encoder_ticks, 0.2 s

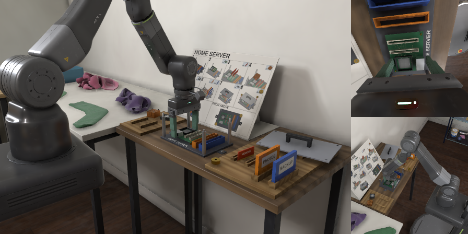R joints -10 53 92 0 34 97, 541 22 31, 0 0 -100, -100 -6 0, 88. Torso joints 485. Base. Camera -114 -820 446, 56 76 -32, 80 -60 -2
1930,2657,3100,2046,2436,3151,88,485,0,0,2048

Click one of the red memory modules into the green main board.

1931,2639,3101,2047,2452,3150,88,485,0,0,2048
